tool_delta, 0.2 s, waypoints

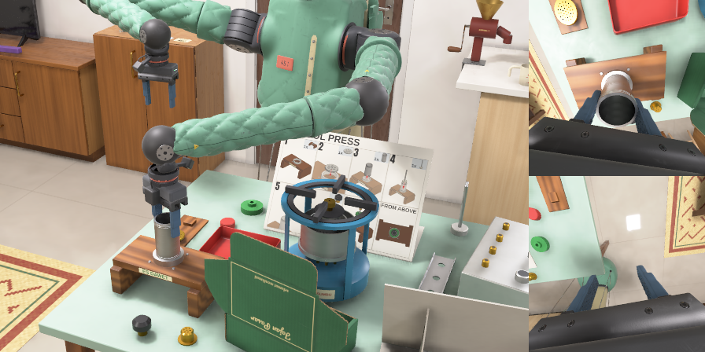R -307 719 1894, 1 100 0, -96 1 30, 69. L -218 815 1330, 0 100 0, 69 0 -72, 55. Base. Camera 992, 1 45 89, 100 -1 0

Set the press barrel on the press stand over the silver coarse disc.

R500500500 L500500500500501553490 B500500500
